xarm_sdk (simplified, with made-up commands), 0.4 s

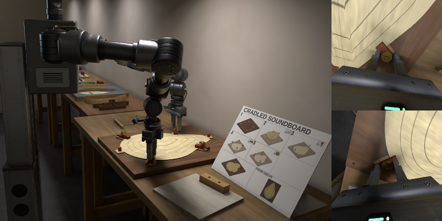R 424 -186 59, 0 0 -100, 54 84 0, 38. L 624 159 60, 0 0 -100, -37 93 0, 38. Base. Camera 164 -1447 593, 23 94 -26, 97 -23 4
right.set_servo_cartesian([423.6, -185.8, 59.3, -180.0, 0.1, 147.5])
right.set_gripper_position(293)
left.set_servo_cartesian([624.2, 159.2, 60.4, 179.9, 0.2, -158.3])
left.set_gripper_position(293)
base.move(0.0, 0.0, 0.0)

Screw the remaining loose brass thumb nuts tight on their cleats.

right.set_servo_cartesian([423.8, -185.7, 59.3, -180.0, 0.1, 147.6])
right.set_gripper_position(0)
left.set_servo_cartesian([624.5, 159.3, 60.2, 179.9, 0.2, -158.2])
left.set_gripper_position(0)
base.move(0.1, 0.0, 0.0)
